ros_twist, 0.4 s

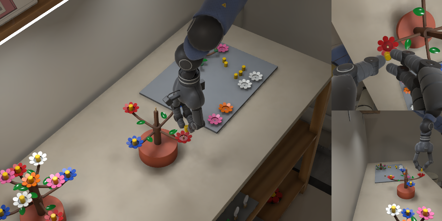R 683 86 195, 1 -1 -100, 80 -60 1, 3, tips 0 -13 177, 15 15 179, -15 10 177. Base. Camera 307 1153 1390, 27 -65 -71, -93 -36 -3

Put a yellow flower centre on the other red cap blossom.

twist: {linear: {x: 0.016, y: 0.019, z: -0.038}, angular: {x: 0.01, y: -0.01, z: 0.00}}
gripper: {position: 0.000}
thumb: {thumb_x: 0.000, thumb_y: 0.000, thumb_z: 0.000}
index: {index_x: 0.000, index_y: 0.000, index_z: 0.000}
middle: {middle_x: 0.000, middle_y: 0.000, middle_z: 0.000}
cmd_vel: {linear: {x: 0.000, y: 0.000}, angular: {z: 0.000}}
